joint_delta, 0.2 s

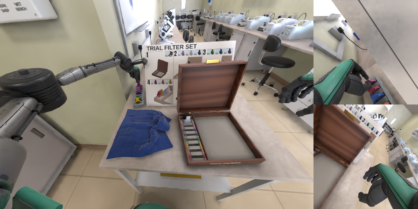R joints 83 79 -53 117 80 -72 23, 519 -294 180, 1 1 -100, 97 25 1, 40, tips 15 19 124, 21 74 125, 4 74 125, -12 75 122, -28 77 109. L joints 104 42 -99 58 73 -48 39, 748 346 66, 7 -3 -100, -97 -24 -6, 2, tips 15 -34 125, 16 -59 126, 7 -44 74, -10 -40 66, -21 -39 59. Torso joints 175. Base. Head 17 31. Camera 180 26 424, 70 25 -67, 28 -96 -6

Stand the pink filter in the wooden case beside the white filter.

R500500500500500500500501t500500500i500500500m500500500r500500500l500500500 L498499500499499502501501t500500500i500500500m500500499r500500500l500499499 B500500500 E500500
